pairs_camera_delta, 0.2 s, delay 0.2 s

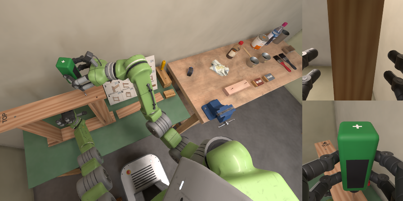R -289 -97 503, -98 2 22, 7 -92 39, 34, tips 19 -21 144, 18 30 147, -18 29 147, -18 -22 143. L -444 44 669, 13 -43 -89, -42 -84 35, 105, tips 18 60 147, 18 -60 147, -18 -60 147, -18 60 147. Base. Camera 1035, 11 -43 -90

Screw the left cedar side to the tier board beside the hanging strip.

R: position x=-10 y=+3 z=+24 rotation rx=-1.6 ry=+1.7 rz=-0.2 grip=-15 thumb thumb_x=+0 thumb_y=+38 thumb_z=-23 index index_x=+0 index_y=-59 index_z=-41 middle middle_x=+0 middle_y=-58 middle_z=-40 ring ring_x=+0 ring_y=+49 ring_z=-33 | L: position x=-2 y=-2 z=+2 rotation rx=-0.1 ry=+0.1 rz=-0.1 grip=-1 thumb thumb_x=+0 thumb_y=+0 thumb_z=+0 index index_x=+0 index_y=+0 index_z=+0 middle middle_x=+0 middle_y=+0 middle_z=+0 ring ring_x=+0 ring_y=+0 ring_z=+0 | base forward=+0 left=+0 turn_left=+0.0
